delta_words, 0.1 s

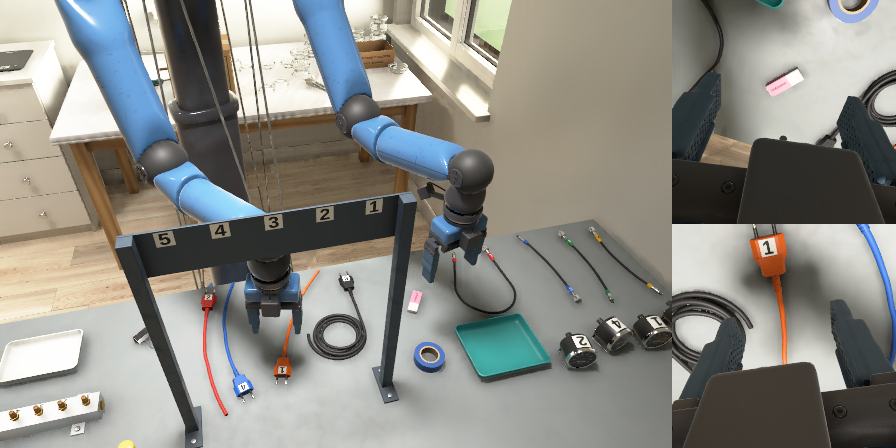R -112 752 591, 0 100 0, -100 0 1, 70. L 228 678 681, 0 100 0, -88 0 -47, 94. Camera 859, 0 64 77, 100 0 0

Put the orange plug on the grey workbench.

done
